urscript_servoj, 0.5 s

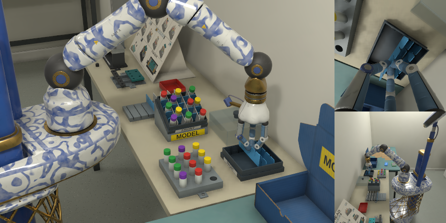R joints 35 47 -14 81 11 54 -33, 447 -382 71, -2 -1 -100, 95 -31 -2, 0, tips 0 -8 146, 6 4 146, -5 4 146. Torso joints 525. Base. Camera -450 -1193 818, 52 71 -47, 80 -60 -2
servoj([0.6170, 0.8227, -0.2388, 1.4181, 0.1901, 0.9367, -0.5810])
rq_move(255)
set_thumb([0.000, -0.008, 0.146])
set_index([0.006, 0.004, 0.146])
set_middle([-0.005, 0.004, 0.146])
set_torso([0.525])
set_base([0.000, 0.000, 0.0000])

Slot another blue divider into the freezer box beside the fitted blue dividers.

servoj([0.6225, 0.8670, -0.2283, 1.4288, 0.1984, 0.8807, -0.5850])
rq_move(237)
set_thumb([0.000, 0.008, 0.137])
set_index([-0.012, -0.008, 0.132])
set_middle([0.014, -0.008, 0.132])
set_base([0.000, 0.000, -0.0001])
